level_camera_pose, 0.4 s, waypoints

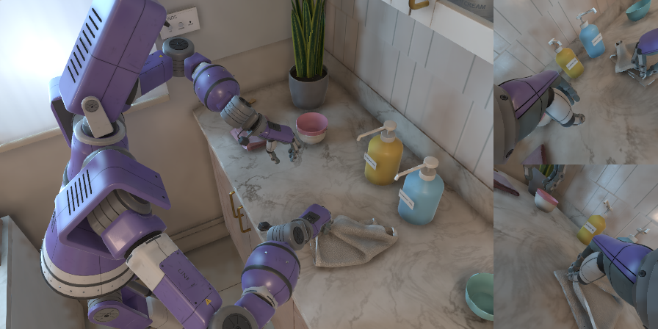R 109 954 695, 21 94 25, 60 -33 73, 0, tips 15 36 126, 22 49 125, 4 49 126, -13 47 122. L 32 858 884, 9 100 1, -99 9 -11, 29, tips 15 -25 124, 21 -69 125, 4 -69 125, -12 -69 122. Camera 983, -7 70 71, 100 9 0
R527739424521594525560467573000t500500500i500500500m500500500r500500500 L508715471509600501401509489029t500500500i500500500m500500500r500500500

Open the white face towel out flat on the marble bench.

R527735423522594526560466573000t501520493i498491496m501493497 L508714471508600501401508488029i500501500
